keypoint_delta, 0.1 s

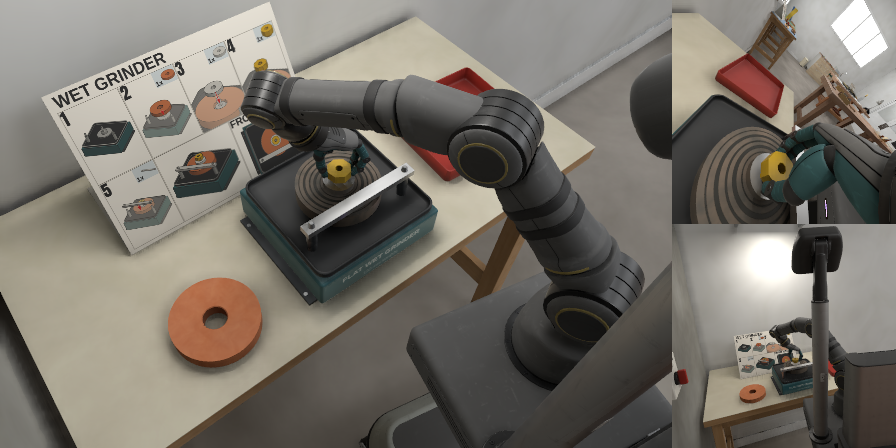R 16 731 634, 0 100 0, 97 0 26, 32, tips 13 16 105, 21 61 105, 5 61 105. Base. Camera 881, 1 81 58, 100 -2 0

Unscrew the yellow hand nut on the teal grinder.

R500499500527501485476501513t501521494i498488497m500489496 B500500500
